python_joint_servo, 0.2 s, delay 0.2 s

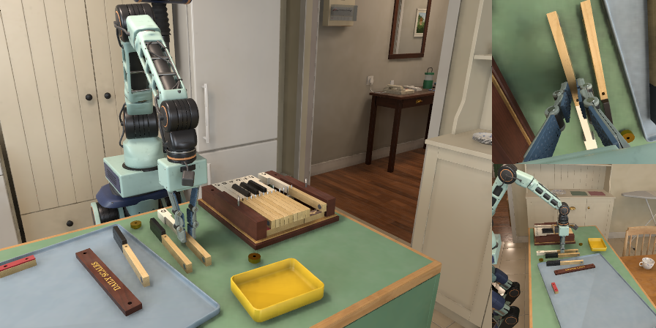R joints 16 27 10 102 -6 52 -3, 512 -66 31, -1 0 -100, -1 -100 0, 12. Torso joints 302. Base. Camera 1254 -379 472, -79 52 -32, 55 84 0
arm.servo_j([0.277, 0.476, 0.178, 1.772, -0.099, 0.911, -0.049])
arm.gripper.move(0.012)
torso.move(0.302)
base.move(0.000, 0.000, 0.000)

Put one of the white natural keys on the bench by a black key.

arm.servo_j([0.274, 0.481, 0.176, 1.773, -0.102, 0.905, -0.046])
arm.gripper.move(0.025)
